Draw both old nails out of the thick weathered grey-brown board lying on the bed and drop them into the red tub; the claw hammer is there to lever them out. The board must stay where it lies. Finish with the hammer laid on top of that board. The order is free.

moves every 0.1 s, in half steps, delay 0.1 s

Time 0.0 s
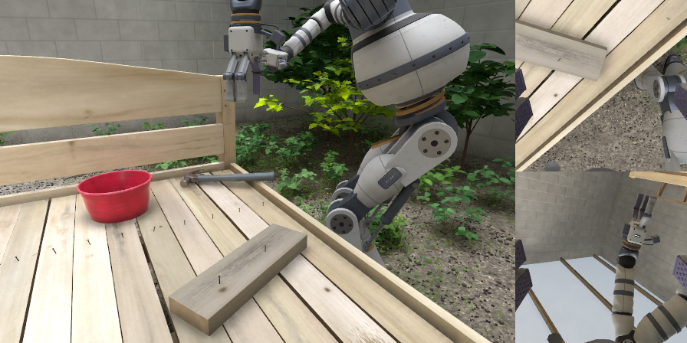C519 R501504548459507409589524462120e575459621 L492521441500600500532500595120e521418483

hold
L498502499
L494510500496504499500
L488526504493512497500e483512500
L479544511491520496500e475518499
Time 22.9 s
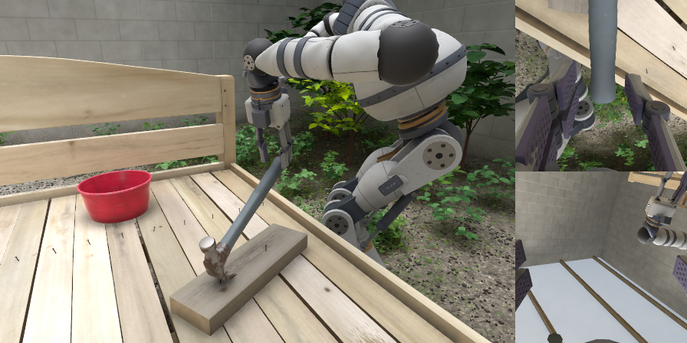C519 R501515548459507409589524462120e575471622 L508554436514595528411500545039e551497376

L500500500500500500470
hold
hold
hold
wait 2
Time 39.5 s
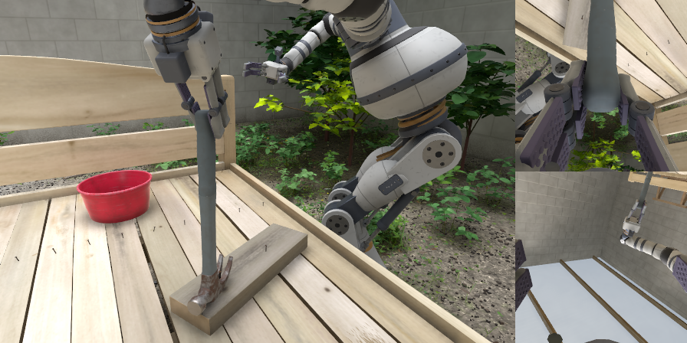C519 R501515548459507409589524462120e574470622 L479521379516587547405501531024e533475378

L499502502
L499504502
hold
hold
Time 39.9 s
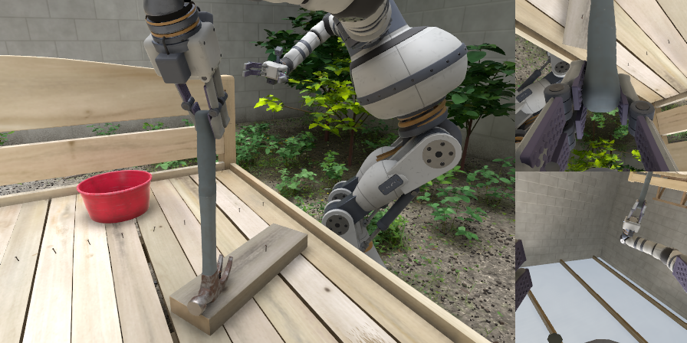C519 R501515548459507409589524462120e574470622 L479522379516587547405501531024e532475378

L502502501
hold
hold
R500506489505498508460 L500502500500500500540
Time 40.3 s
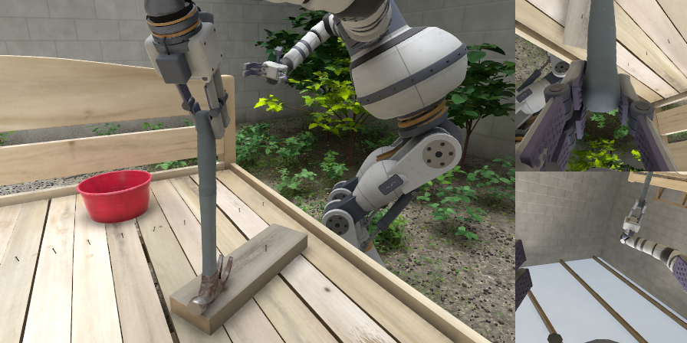C519 R501515548459507409589524462120e574470622 L479522379516587547405501531024e532475378

R500514477511498517460 L500502500500500500540
R503520465514496525460 L500502500501500498540
R503522458519496529500 L500502500501500498540
R502524456520494531460 L500502500500500500540
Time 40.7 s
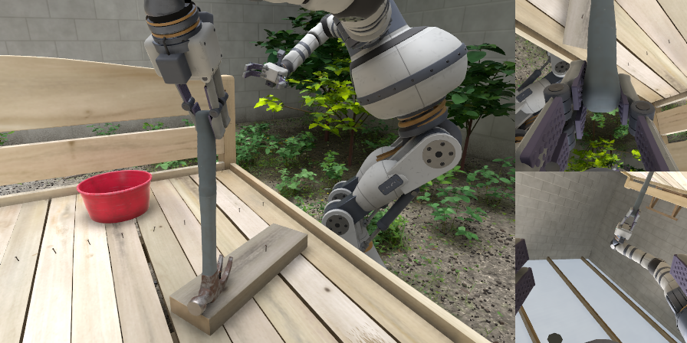C519 R502519542460510409585542468098e571473622 L479522379516587547405501531040e532475378

R504526456522494532460 L499500497499500502532
R504528456520494531460 L495502490492500503500
R504526456520494533460 L491506477483502506500
R503526454520492533460 L490508470475502510500
